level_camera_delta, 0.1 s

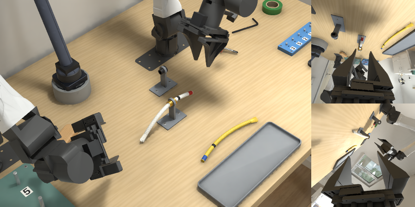R -138 854 750, 68 30 66, -34 -67 66, 75. L 87 824 984, -36 85 -39, 71 -2 -70, 37. Camera 954, -3 70 71, 100 4 0

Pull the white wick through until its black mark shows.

R500500500 L501492505500501500500
